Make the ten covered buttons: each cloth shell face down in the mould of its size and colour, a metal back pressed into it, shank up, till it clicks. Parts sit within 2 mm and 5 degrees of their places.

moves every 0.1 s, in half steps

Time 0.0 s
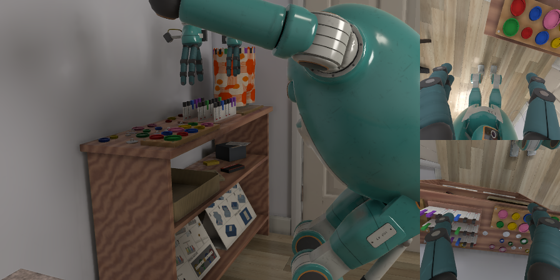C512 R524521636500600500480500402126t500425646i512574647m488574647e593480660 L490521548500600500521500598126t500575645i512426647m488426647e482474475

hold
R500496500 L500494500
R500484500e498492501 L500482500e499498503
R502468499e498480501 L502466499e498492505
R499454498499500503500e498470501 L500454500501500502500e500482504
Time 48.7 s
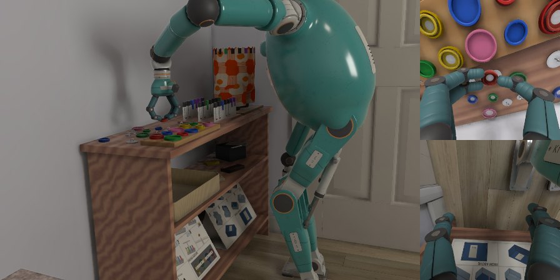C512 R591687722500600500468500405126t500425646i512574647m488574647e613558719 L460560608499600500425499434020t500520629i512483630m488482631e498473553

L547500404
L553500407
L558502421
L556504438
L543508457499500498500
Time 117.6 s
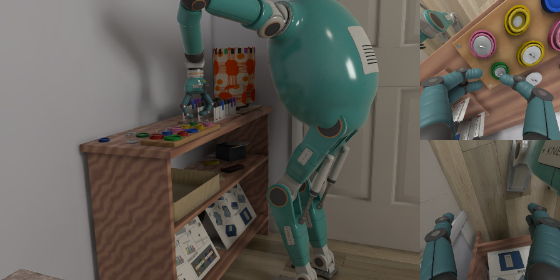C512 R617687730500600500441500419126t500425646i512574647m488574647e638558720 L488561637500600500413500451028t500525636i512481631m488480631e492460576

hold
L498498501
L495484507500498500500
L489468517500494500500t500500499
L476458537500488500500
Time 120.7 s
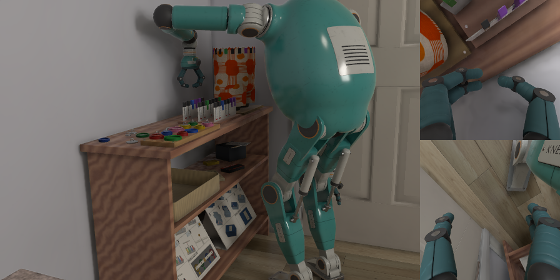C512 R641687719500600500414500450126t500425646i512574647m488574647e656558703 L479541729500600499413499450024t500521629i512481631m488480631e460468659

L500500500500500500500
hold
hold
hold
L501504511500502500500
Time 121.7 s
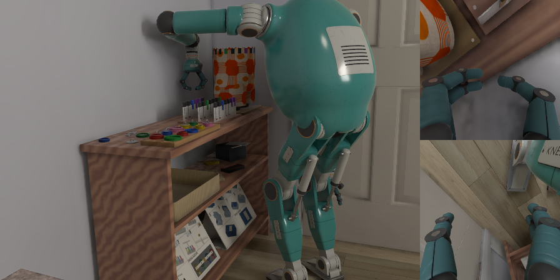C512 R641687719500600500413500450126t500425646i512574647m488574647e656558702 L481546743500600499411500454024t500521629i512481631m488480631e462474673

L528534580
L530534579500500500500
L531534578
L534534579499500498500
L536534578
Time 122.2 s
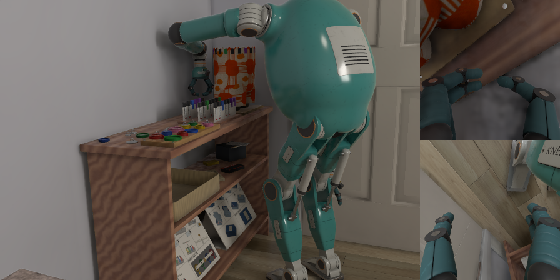C512 R641687719500600500413500450126t500425646i512574647m488574647e656558702 L490556765501600498411500454024t500521629i512481631m488480631e471483695

L535536577498500501500
L531534569498500501500
L528532558499498498500
L516528539500496500500
L509522522500496500500
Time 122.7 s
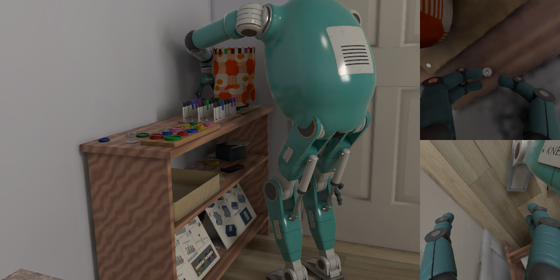C512 R641687719500600500413500450126t500425646i512574647m488574647e656558702 L497565781502600496412499452024t500521629i512481631m488480631e487490712

L503510510
hold
L500500500
hold
L500504500
L500520500500498500500
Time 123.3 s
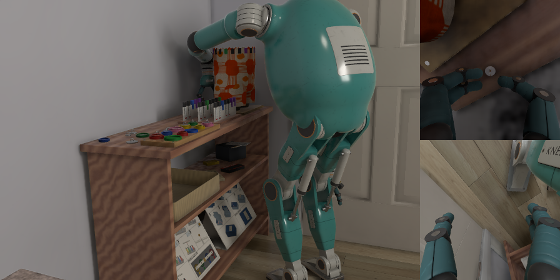C512 R641687719500600500413500450126t500425646i512574647m488574647e656558702 L498567783502600496413500451024t500521629i512481631m488480631e488491713

L500536500
L500534500
L500522500
L500510500
hold
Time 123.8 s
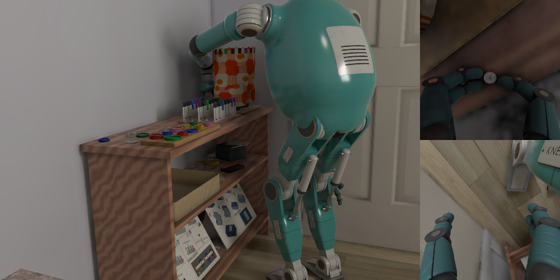C512 R641687719500600500413500450126t500425646i512574647m488574647e656558702 L498573783502600496413499451024t500521629i512481631m488480631e490495714

hold
Lt500495500i500505500m500505500
hold
Li500505500m500505500
L500498500t500497500i500505500m500505500
Lt500497500i500504500m500505500
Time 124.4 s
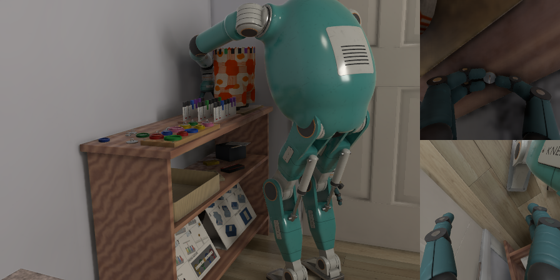C512 R641687719500600500413500450126t500425646i512574647m488574647e656558702 L498573783502600496413500451014t500516629i512486631m488486631e490495714

hold
Lt500500499i500501499m500501499
Lt500498497i500502498m500502498
Lt500496496i500504497m500504497
hold
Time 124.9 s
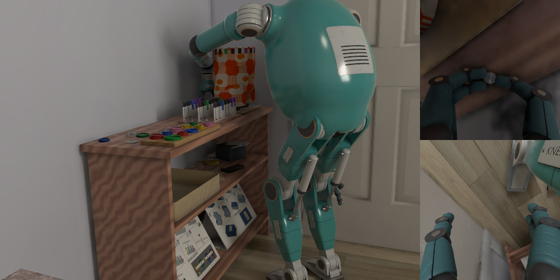C512 R641687719500600500413500450126t500425646i512574647m488574647e656558702 L498573783502600496413500451013t500517629i512487631m488487631e490495714

Lt500494497i500505498m500505498
hold
hold
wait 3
L500496500
L499490498
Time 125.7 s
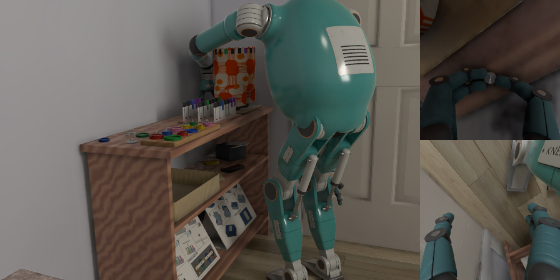C512 R641687719500600500413500450126t500425646i512574647m488574647e656558702 L498573783502600496413500451013t500517629i512487631m488487631e490495714

L495474491501504502500
L491458478503510501500
L482448455503510501500
L472446433503506501500
L465450419
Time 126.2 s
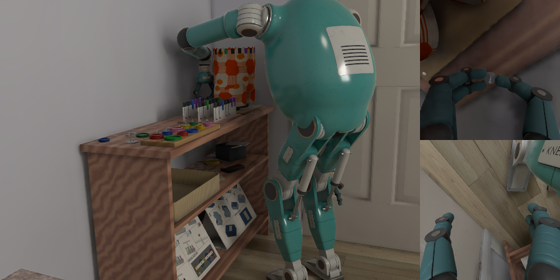C512 R641687719500600500413500450126t500425646i512574647m488574647e656558702 L493560771500600499410499456013t500517629i512487631m488487631e478487703

L463458411500502500500e439458417
L465462410500502500500
L466464407501500502500
L472472411500498500500
L476478418500494500500
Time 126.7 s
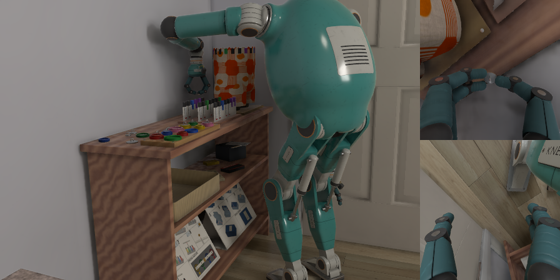C512 R641687719500600500413500450126t500425646i512574647m488574647e656558703 L484551746499600500410499456013t500517629i512487631m488487631e464477679

L483488437499492498500
L491498462499490498500
L498504483
hold
L500502500498498501500
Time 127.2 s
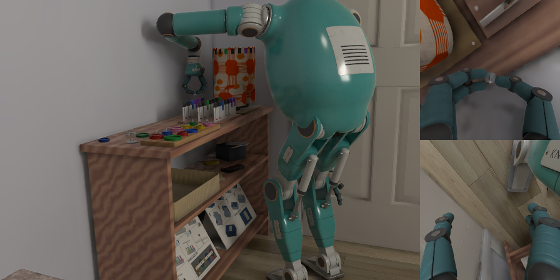C512 R641687719500600500413500450126t500425646i512574647m488574647e656558702 L482550739500600500413499451013t500517629i512487631m488487631e461475670

L498500501
hold
B499501501
B497504505
B494509510
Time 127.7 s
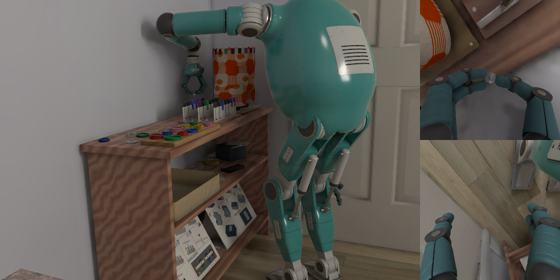C512 R640687718500600500414500449126t500425646i512574647m488574647e655558702 L481550737499600499414499450013t500517629i512487631m488487631e461475668

B490514516
B486518520
B483522525
B481525529
B478528533
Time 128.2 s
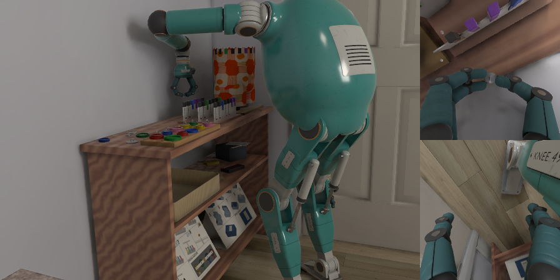C512 R630687708500600500419500442126t500425646i512574647m488574647e647558694 L469550712499600499419499442013t500517629i512487631m488487631e456475645

B476531536
B474533538
B473535539
B472536541
B472536541
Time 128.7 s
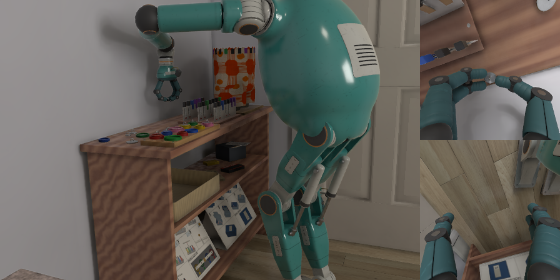C512 R615687689500600500428500430126t500425646i512574647m488574647e634558679 L455550669499600499428499430013t500517629i512487631m488487631e453475602

B472535541
B473534540
B474533539
B475532537
B477529534
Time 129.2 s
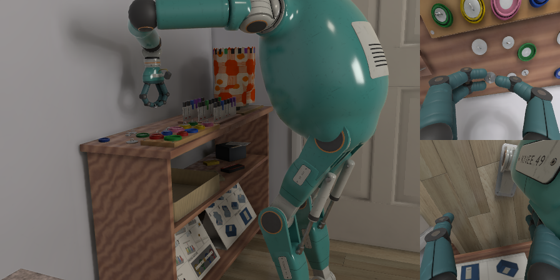C512 R603687669500600500440500420126t500425646i512574647m488574647e623558661 L448550625500600499439499420013t500517629i512487631m488487631e456475557

B480526530
B483523526
B486519521
B489515517
B493510512
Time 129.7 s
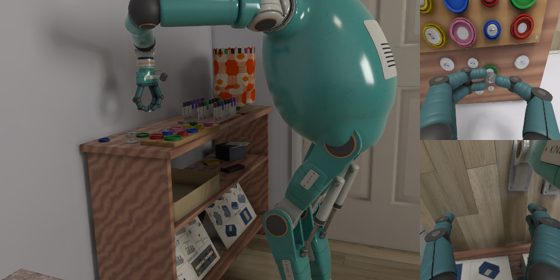C512 R597687657500600500447501415126t500425646i512574647m488574647e618558650 L447550600500600499447499416013t500517629i512487631m488487631e461475531

B496505506
hold
hold
Lt500495498m500505497
hold
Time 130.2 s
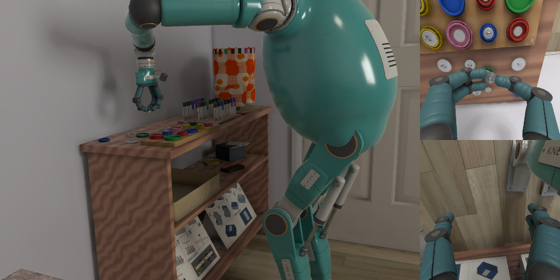C512 R597687656500600500447500415126t500425646i512574647m488574647e618558649 L447550598500600499447499415013t500517630i512487631m488487631e462475528

hold
L512502505500504500500
L528504510500510500500
L547508516500516500500
L564512523500522500500
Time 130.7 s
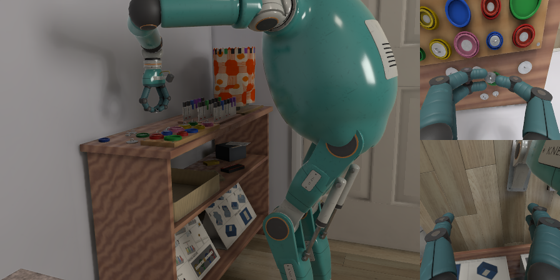C512 R597687656500600500447500415126t500425646i512574647m488574647e618558648 L455552601499600499439499420012t500517630i512488631m488487630e461476529

L581516530500526500500
L592518534500530500500
L596518534501532497500
L593520533501532497500
L584520531500530500500e494522555
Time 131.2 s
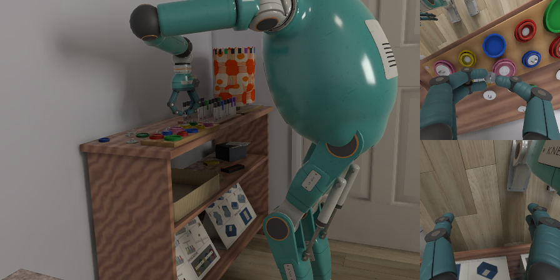C512 R597687656500600500447500415126t500425646i512574647m488574647e618558648 L480557610500600499419500441012t500517630i512488631m488487630e460482539

L572520526500524500500
L550520519500518500500
L530520509500510500500
L513512504
hold
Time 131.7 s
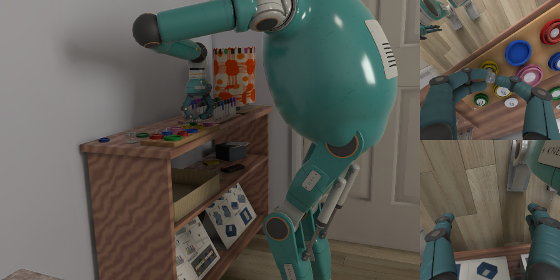C512 R597687656500600500447500415126t500425646i512574647m488574647e618558648 L490561613499600499413499451012t500517630i512488631m488487630e460487547

hold
L501514502
L502528504
L502526504
L501518502
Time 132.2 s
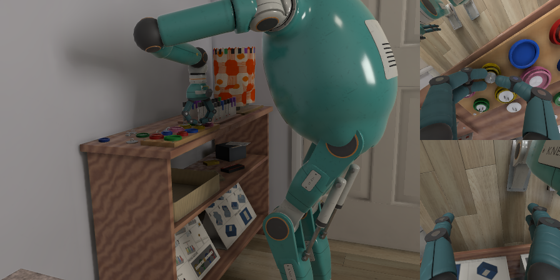C512 R597687656500600500447500415126t500425646i512574647m488574647e618558648 L490566614499600499413499451012t500517630i512488631m488487630e460490548

hold
L500502500
Lt500496498m500502500
Lt500497499i500502499m500502500
Lt500500502i500498502m500498502
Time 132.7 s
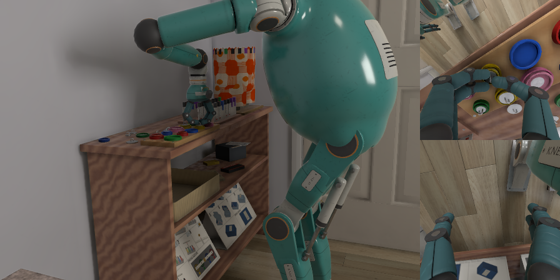C512 R597687656500600500447500415126t500425646i512574647m488574647e618558648 L490566614499600499413499451002t500511627i512492629m488492628e460490548

Lt500501501i500499501m500499501
Lt500501502i500497502m500497502
hold
Lt500506501i500493501m500493501
L500498500t500509500i500490500m500490500
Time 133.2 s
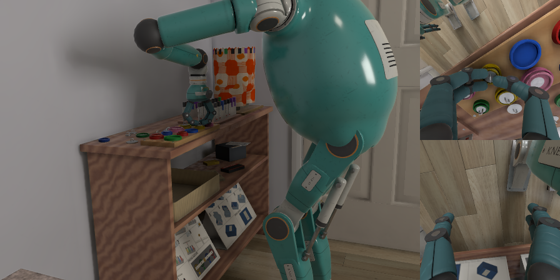C512 R597687656500600500447500415126t500425646i512574647m488574647e618558648 L490566614499600499413499451010t500514629i512487631m488488631e460490548

L500496500t500508500
L500490500
L503486501i500498500
L509486504
L516488510
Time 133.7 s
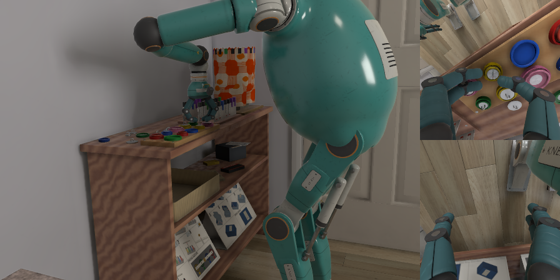C512 R597687656500600500447500415126t500425646i512574647m488574647e618558648 L491563614499600499413499451023t500521629i512480630m488480630e460489549

L519494511
L516504510
L507518505
L503528501e502510504
L502534499
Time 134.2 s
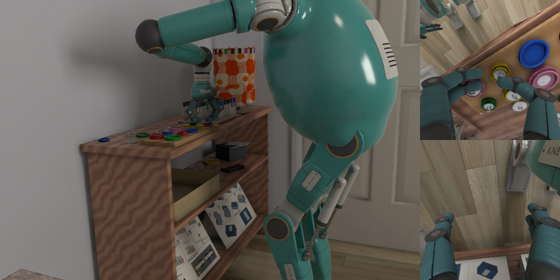C512 R597687656500600500447500415126t500425646i512574647m488574647e618557648 L494565616498600500413498451021t500518625i512480630m488480630e460491552

L504540498t500502504
L503536496t500504507
L506526499t500505509
L506510499t500506512
L506492499t500507513
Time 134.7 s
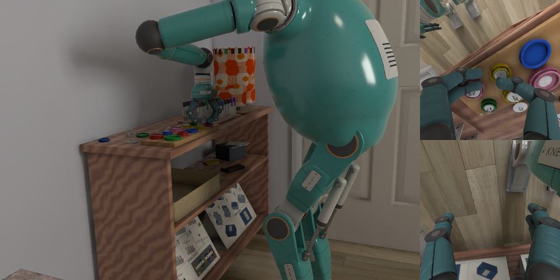C512 R597687656500600500447500415126t500425646i512574647m488574647e617558648 L494565616498600499413498451021t500518625i512480630m488480630e460491553

L504480498t500507511
L498476496t500508509
L497484499t500504504
L500494500t500498497
Lt500496494
